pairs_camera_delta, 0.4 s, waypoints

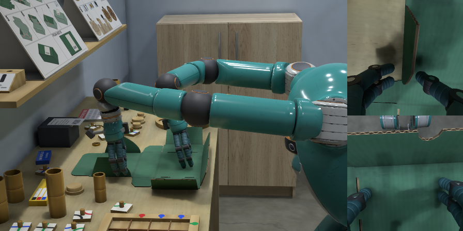R 44 127 1701, 27 93 23, -9 26 -96, 101, tips 0 -61 145, 12 58 147, -12 57 146. L -151 151 1603, 17 95 28, 8 -29 95, 32, tips 0 25 145, 12 -24 147, -12 -24 147. Base. Camera 635, -3 -96 -29

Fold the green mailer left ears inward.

R: position x=+1 y=+13 z=+6 rotation rx=-0.5 ry=+0.2 rz=-0.7 grip=-1 thumb thumb_x=+0 thumb_y=+2 thumb_z=+1 index index_x=+0 index_y=+1 index_z=+0 middle middle_x=+0 middle_y=+1 middle_z=+0 | L: position x=-1 y=+5 z=+1 grip=+1 thumb thumb_x=+0 thumb_y=+0 thumb_z=+0 index index_x=+0 index_y=+0 index_z=+0 | base forward=+0 left=+0 turn_left=+0.0
